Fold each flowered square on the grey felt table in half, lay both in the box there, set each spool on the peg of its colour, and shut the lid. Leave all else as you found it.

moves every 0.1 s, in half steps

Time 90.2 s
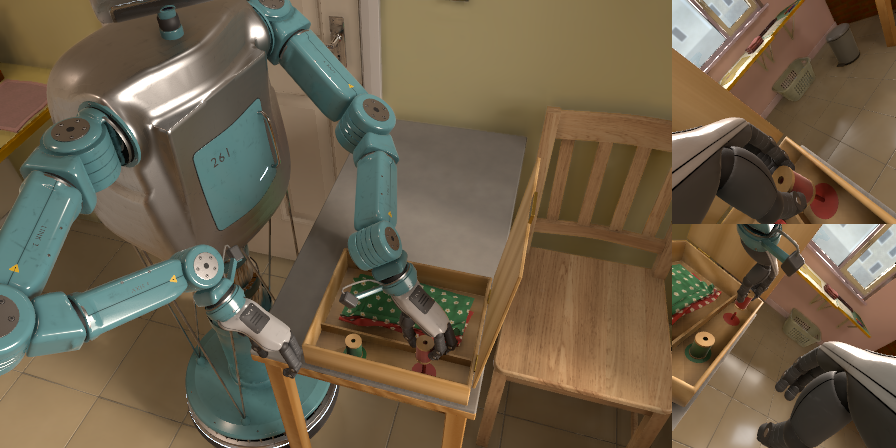C545 R457714383500600500586500450040t515519625i521574625m504575626e384640349 L520726393500600501417500555024t515473624i521434625m504433625e499668480

hold
hold
L500506500
L500514500e499498497
L500520500e499496497
L503520499e497498496
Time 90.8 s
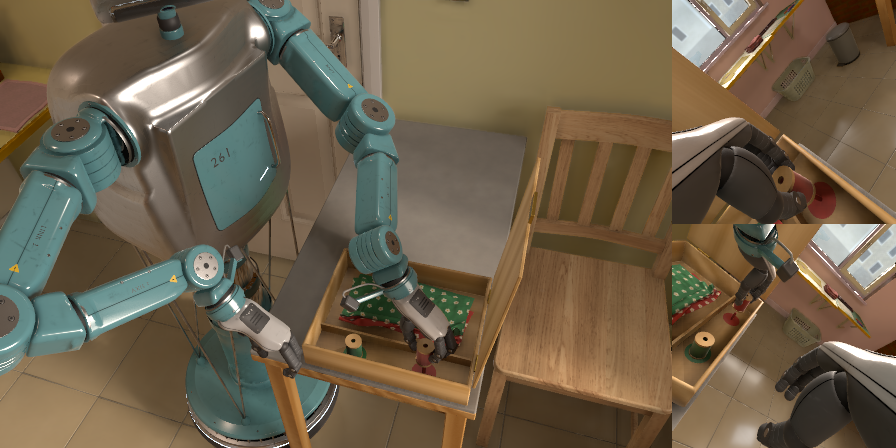C545 R457714382500600500586500450040t515519625i521574625m504575626e384640349 L521729393500600500417500555024t515473624i521434625m504433625e499667479

L501520498e494502495
L500520500
L498522499
L500524500
L500526500
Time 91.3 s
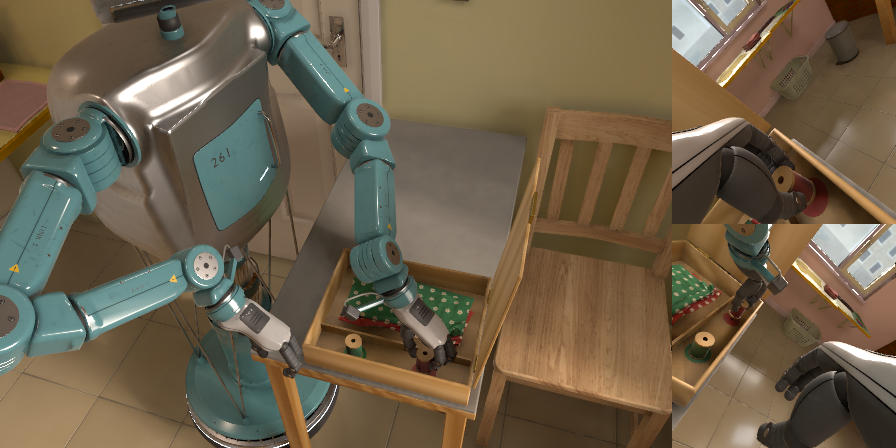C545 R457714382500600500586500450040t515519625i521574625m504575626e384640349 L521735393500600500417500555024t515473624i521434625m504433625e497669478

L500528500
L500524500
L500514500
L500506500
hold
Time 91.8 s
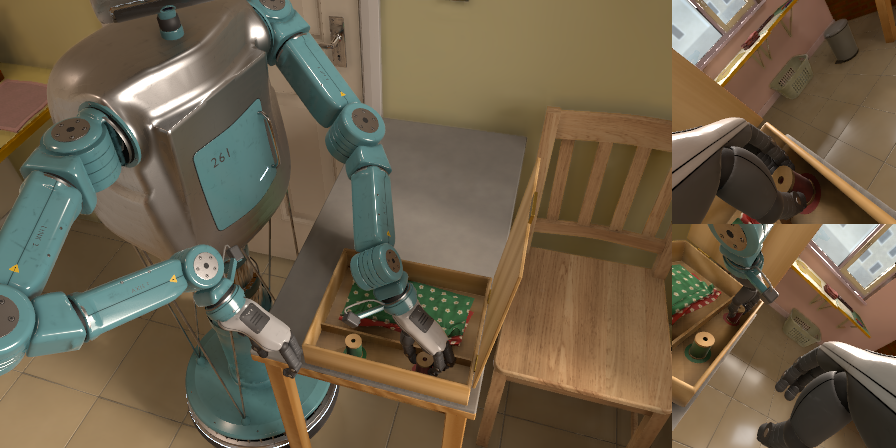C545 R457714382500600500586500450040t515519625i521574625m504575626e384640349 L521739393500600500417500555024t515473624i521434625m504433625e494671477

hold
Lt501492498i500506499
Lt500497500i500502500m500501500
Lt500501500i500499500m500499500
Lt500501500i500499500m500498500
Lt500501500i500498500m500498500
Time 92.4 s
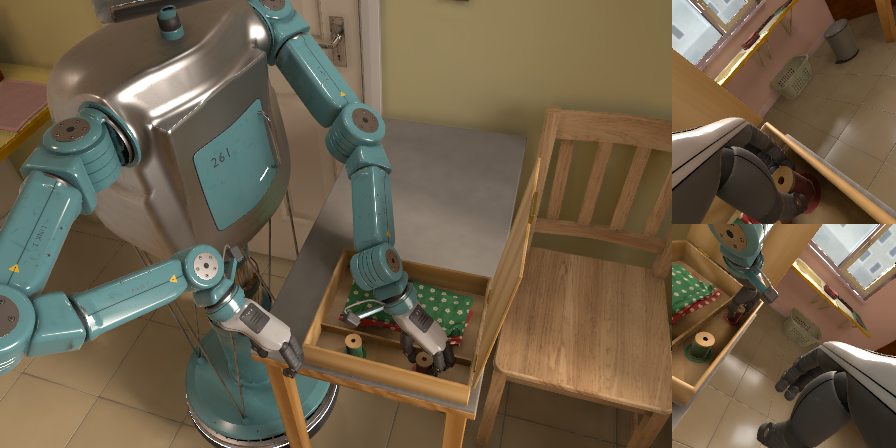C545 R457714383500600500586500450040t515519625i521574625m504575626e384640349 L521739393500600500417500555027t515475625i521433626m503432625e494671477

Lt500502500i500497500m500497500
Lt500506500i500494500m500495500
Lt500507500i500494500m500494500
Lt500505500
hold
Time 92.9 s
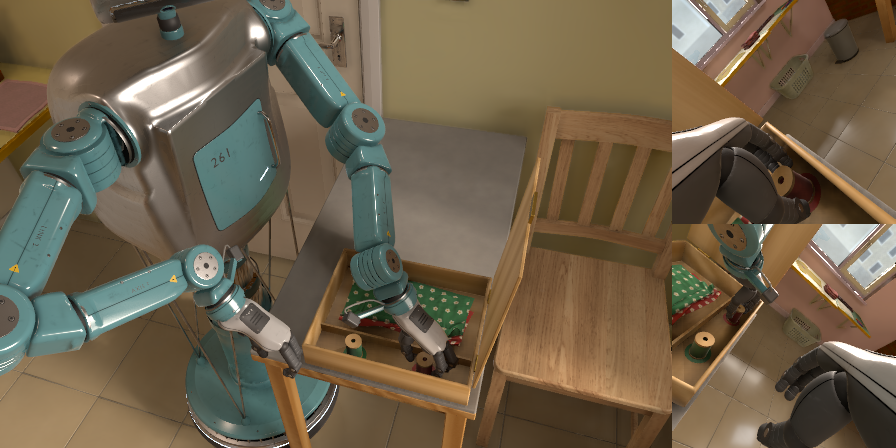C545 R457714383500600500586500450040t515519625i521574625m504575626e384640349 L521739393500600500417500555040t515481625i521426626m503426625e494671477

Lm501499500
hold
R502498501 L500498500
R511490505 L500486500
R524478509499498497500 L499472502
R548458516498496495500 L501456507
R564444524496494494500 L504446520
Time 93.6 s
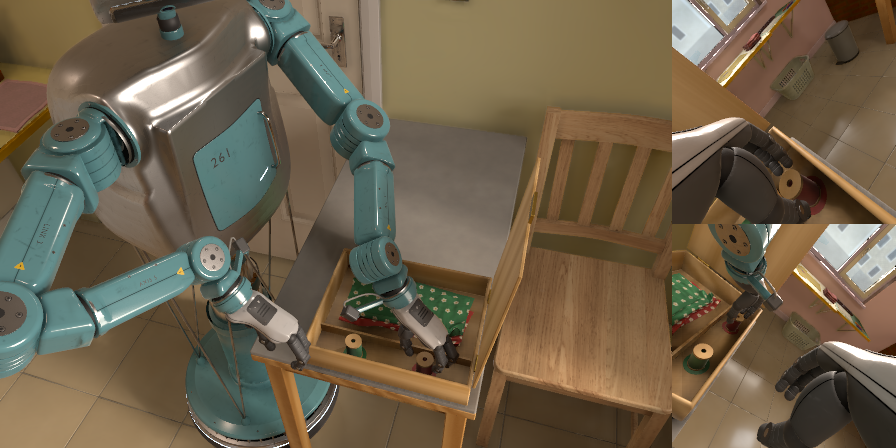C545 R462710384502600500587498451040t515519625i521574625m504575626e389638348 L520734393500600500417500555042t515481625i521425626m504425625e497669479

R576434527496494494500 L512454545e555490553
R579430529496496494500 L517468572500498500500e562496574
R581426530497494492500 L520484594
R581428530497494492500e574458517 L521494605
R580428527497494492500 L522498608
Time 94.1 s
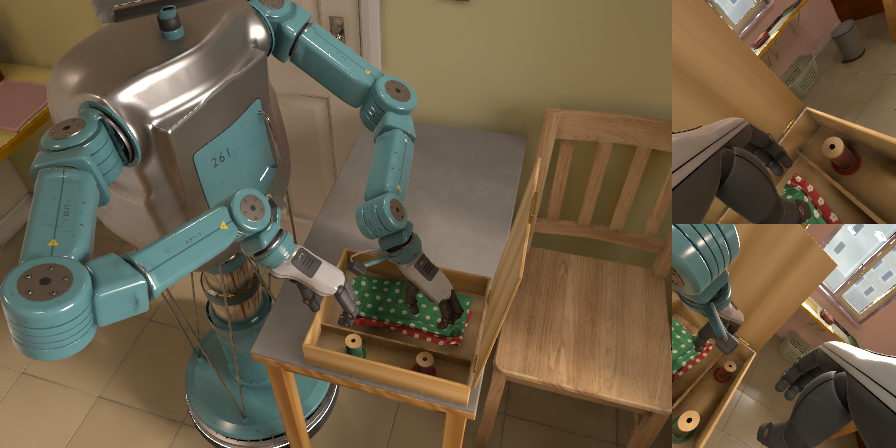C545 R483691392508600497589491455040t515519625i521574625m504575626e409630351 L525726413500600500416500554042t515481625i521425626m504425625e512669499

R580428527496494494500 L524500609502498501500
R579428529497494492500 L523500610e530496605
R581428530495494491500 L523498610500498500500e523490606
R582428528495494491500 L524498609500498500500e514486606
R580428527497494492500 L522498608e506484605
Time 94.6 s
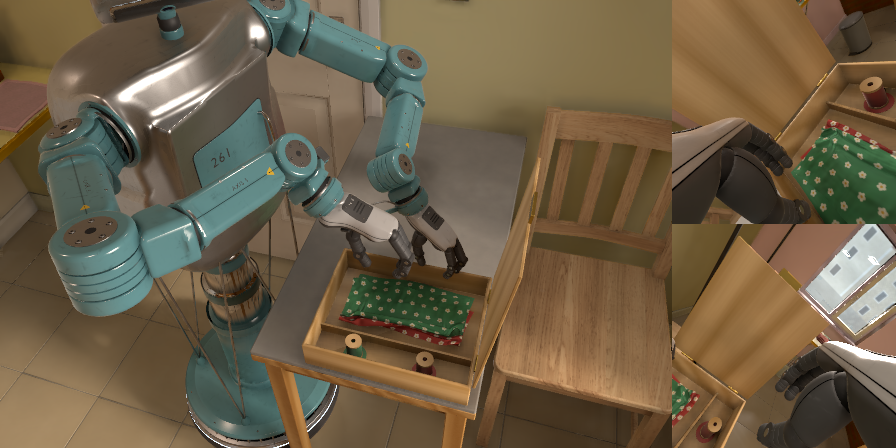C545 R505672399515599494591484461040t515519625i521574625m504575626e425620358 L531725442501600499415501553042t515481625i521425626m504425625e519668528

R579430529497494492500 L522498608502498501500e499480604
R579428529497496492500 L522498608e493474603
R579428529495496491500 L522498603500498500500e489470599
R579430529495494491500 L521498596
R576432527497494492500 L516498574501498503500
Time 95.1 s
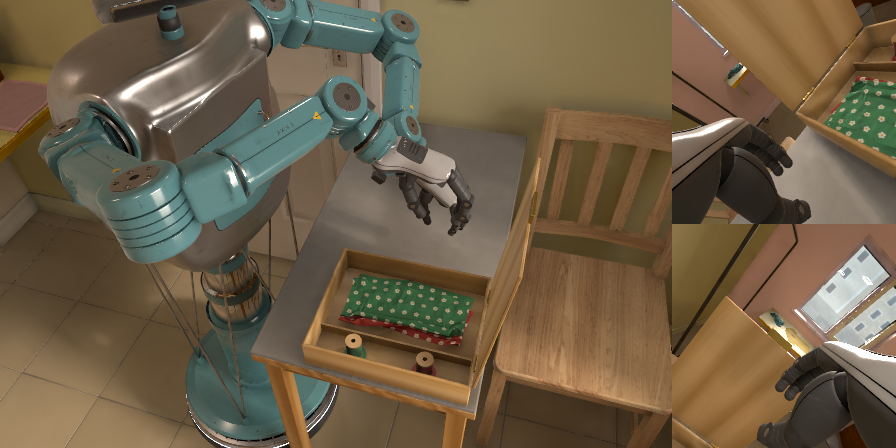C545 R527653407522597492591477466040t515519625i521574625m504575626e439612369 L537725469501600499415501552042t515481625i521425626m504425625e517661555

R571436523497494492500 L511498547
R554452517e529480541 L505500522
R537470511498498495500
R517484506
hold
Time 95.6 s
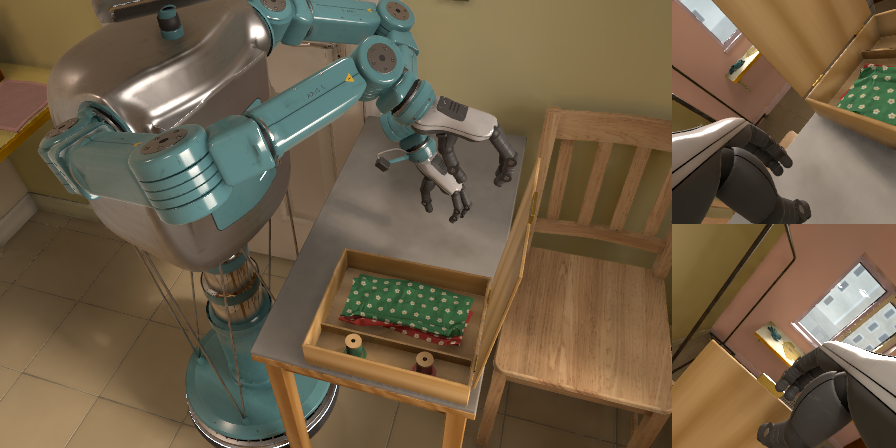C545 R540642411526596491591473469040t515519625i521574625m504575626e446608378 L538725476500600500414500551042t515481625i521425626m504425625e515659561

hold
hold
R517502493
R538500485
R566502478
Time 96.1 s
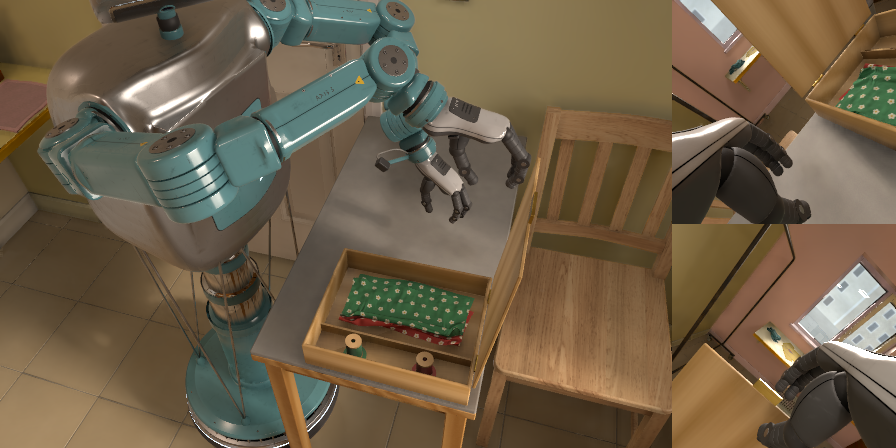C545 R545642409526596491591472469040t515519625i521574625m504575626e447609380 L538724476500600500414500551042t515481625i521425626m504425625e515659560

R581504474
R571518476
R548530483
R525542490e511522510
R506548496t500504500i500497500m500497500e503520495
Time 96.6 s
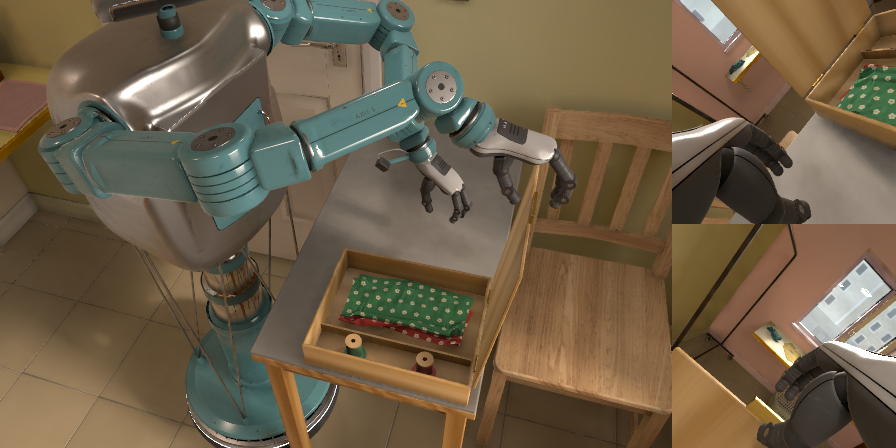C545 R558649404526596491591473469040t515519625i521574625m504575626e455615389 L538724476500600500414500551042t515481625i521425626m504425625e515659560

R489542504499496497500t500506500i500495500m500495500e492514479
R474532508499494497500t500506500i500495500m500495500e481506466
R454512513498490495500t500505500i500495500m500495500
R432502521499486493500t500503499i500498499m500499499
R416502527499482493500t500506498i500495499m500498499
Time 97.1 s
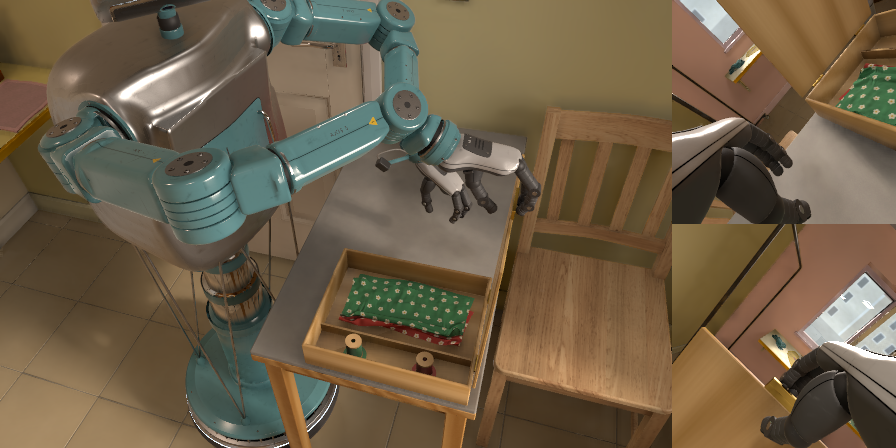C545 R547654408532595492592468477026t516527624i521569625m504568625e449616378 L538724476500600500414500551042t515481625i521425626m504425625e515659560

R408506530498480490500t500510497i499493498m500497498
R405514532498480490500t500510497i499493498m500497499e440502440
R402522533500478491500t501508498i500494498m500497499e443506448
R405528532500478491500i500496499m500498500
R407534529500478491500i500497500m500498500
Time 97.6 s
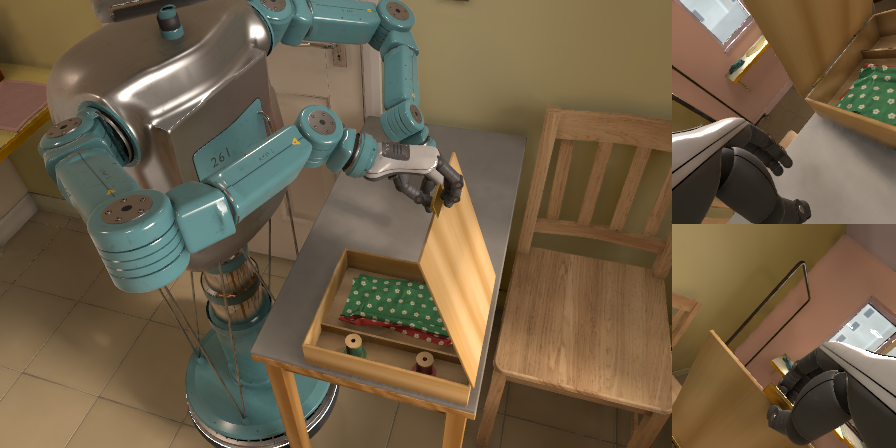C545 R522659416542591498591458495009t516538621i521560623m504565624e434619363 L538725476500600500414500551042t515481625i521425626m504425625e515659560

R409542528500480491500t499489503i500505502m500502501
R411548529500480491500i500507502
R416554529500478491500i500506502e452546471
R421558527502478492500i500502501m500501501e452552475
R424564524502478490500m500500501e447562477
